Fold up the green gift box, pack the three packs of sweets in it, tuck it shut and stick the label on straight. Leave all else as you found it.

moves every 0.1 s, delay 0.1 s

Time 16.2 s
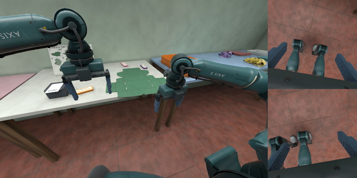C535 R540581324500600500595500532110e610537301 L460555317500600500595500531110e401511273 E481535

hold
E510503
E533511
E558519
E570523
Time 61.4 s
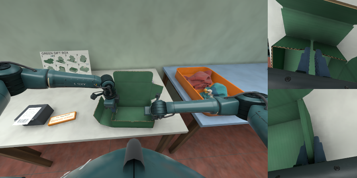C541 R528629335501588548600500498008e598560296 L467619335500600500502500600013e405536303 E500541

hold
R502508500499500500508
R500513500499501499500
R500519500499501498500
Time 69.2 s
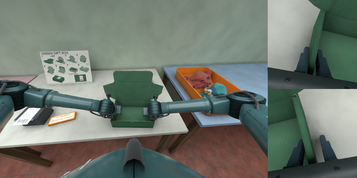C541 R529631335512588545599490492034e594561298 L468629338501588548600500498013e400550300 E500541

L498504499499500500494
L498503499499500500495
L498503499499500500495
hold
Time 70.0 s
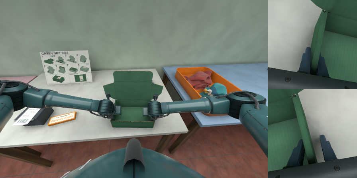C541 R529631336512588546599490492034e593561299 L467630338500587548600501498010e401550300 E500541

L500523499498498502500
L499522500
R500508501 L498521501501499503510
L497520501502498505506
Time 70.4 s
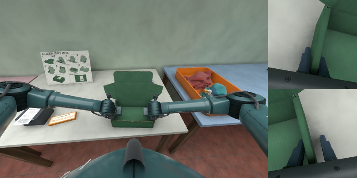C541 R529631336512588546599490492034e593561299 L467632338499589546600502499015e402551301 E500541

L495519502502497506503
L494518502502496506500
L493518502503496506500
hold
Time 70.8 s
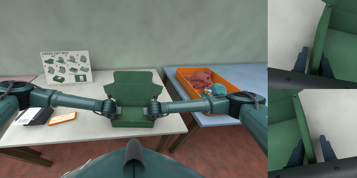C541 R529631336512588546599490492034e593561299 L466632338493589545600507501022e403551302 E500541

hold
L496518502503497503500
hold
hold
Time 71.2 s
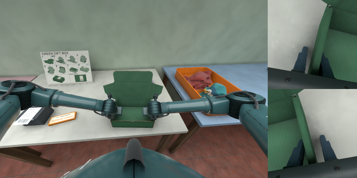C541 R529631336512588546599490492034e593561299 L466632338491589545600509502022e404551302 E500541

R499485500498499502500 L499501502502499500513
R498462498495497506500 L501484501501500498500
R497447496493497507500 L502467500500501497500
R499449492492499507506 L502460495496502496500
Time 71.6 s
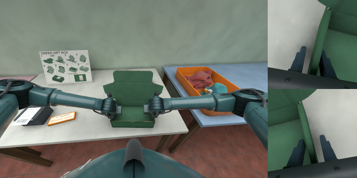C541 R529620334506591541600496495034e598553297 L466627337494590543600506501036e401546300 E500541

R510467496496510509500 L502461494493502496500
R522487500501523511505 L499465494492500496510
R528496502503529512500 L480477496493488495500e481484486
R529496503503530513504 L460491497495474494510
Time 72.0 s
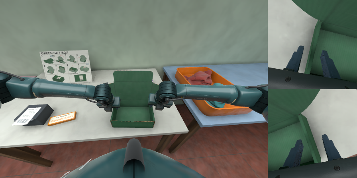C541 R534608333501593537596510474045e607550291 L466611335500594534600500501046e394538296 E500541

R529496504503530513500 L450499498496468494500
R529495506503529513505 L450500498495468494509
R528495507503529513500 L450501499495468495500
R528496508503529513504 L450502498495468495510
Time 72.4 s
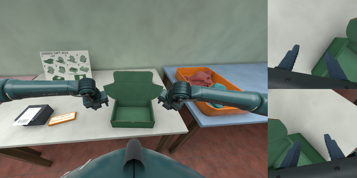C541 R547606335500591541572529436054e617552280 L444610334494596526588493547063e382539284 E500541

R528496509503529513500 L450504497496468495500
R528495510503529513505 L450504497496468495511
R528495511503529513500 L450505496496468495500
R527495512503528513504 L450506496496468495510
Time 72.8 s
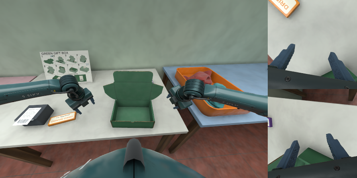C541 R559604339501589545530543415063e622551272 L422611333492598516554491583083e373540272 E500541

R527495514503529514500e508495488 L449506496496468495500
R527495515503529514505 L449506497496468495503e490500479
R526495517502529514500 L449506497496468494500e493499483
R525495517502528514504 L450507497496469494500e494499485
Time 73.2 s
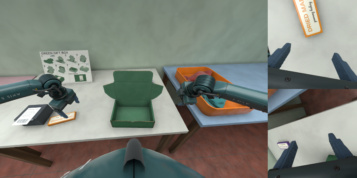C541 R571601345503588548482547414072e625549268 L400613331494600506508495600094e369540262 E500541

R526496517502528514500 L456514497496473496500
R526495518503529514505 L465518498497478497500
R526495519503529513500 L480513499499487498500
R526495519502529513505
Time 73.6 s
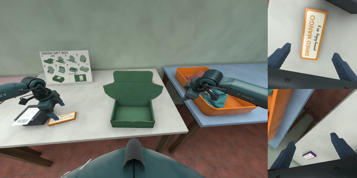C541 R582599353506587549438541434081e625550267 L382619330500600499470500595094e368541260 E500541

R527495518502529513500
R527495518503529513500
R527495518503529513500
R527495518503529513500
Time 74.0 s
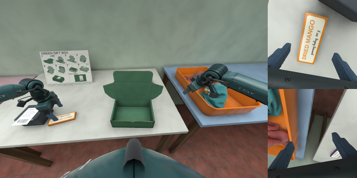C541 R594597361510587548409527470086e624550269 L382619330500600500469500595094e368541260 E500541

R528494518504529512500
R528494518504529512503
R528494517504529512500
R527495516504527511500
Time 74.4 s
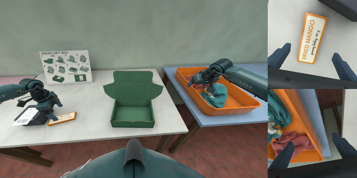C541 R607594369514587547401509514089e622551272 L382619330500600500469500595094e368541260 E500541

R517497510503517507500
hold
hold
hold
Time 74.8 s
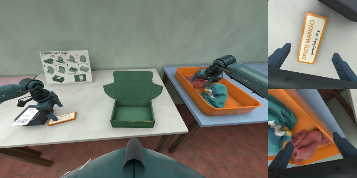C541 R612593372517587547406499534089e621552274 L382619330500600500469500595094e368541260 E500541

hold
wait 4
L500500499
hold
hold
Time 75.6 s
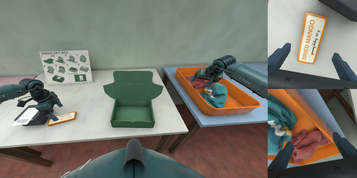C541 R612593372517587547406500534089e621552274 L382619330500600500469500595094e368541259 E500541

hold
L498519498
L496537497500500500494
R500500500 L497535498
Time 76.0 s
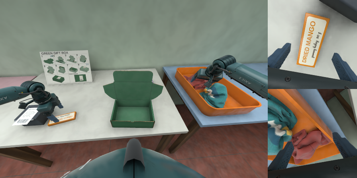C541 R612593372517587547406500534089e621552274 L381627329500600500469500595092e369543261 E500541

L499523500500500500486
L500512500
L500506500
hold
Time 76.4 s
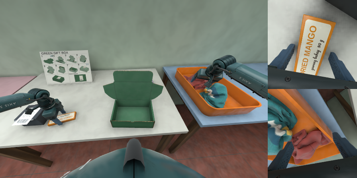C541 R612593372517587547406500534089e621552274 L381634329500600500469500595078e369545263 E500541

hold
L501500500500500500486
hold
L500500500
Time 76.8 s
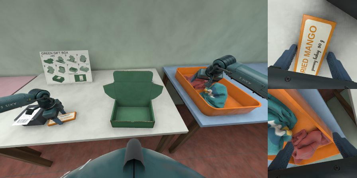C541 R612593372517587547406500534089e621552274 L381634329500600500469500595064e369545263 E500541

hold
L500500500500500500488
hold
hold
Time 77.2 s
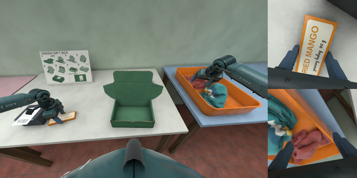C541 R612593372517587547406500534089e621552274 L381634329500600500469500595058e369545263 E500541

hold
L500500500500500500494
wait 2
L503485500
L510471499500502500500
L529469497500504500500
L547475495500506500500
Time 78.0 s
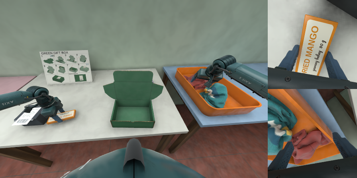C541 R612593372517587547406500534089e621552274 L384626328500600500471500596058e368543260 E500541

L556477495500508500500e503493510
L558478494499508500500
L557478495499508500500
L556478495499508500500
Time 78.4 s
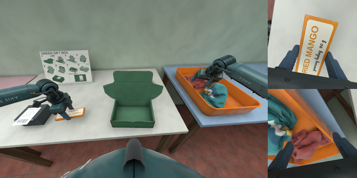C541 R612593372517587547406500534089e621552274 L409616326499600500482500598058e371541266 E500541

L557476495500508500500
L557476494500509500500e516491528
L556477494500509499500e520490531
L552479494500508499500e523489531
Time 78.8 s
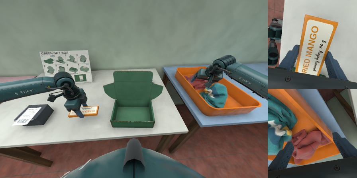C541 R612593372517587547406500534089e621552274 L434606324499600500495500600058e378538279 E500541

L532487496500505500500e516494520
Re501496499
L500500500
hold
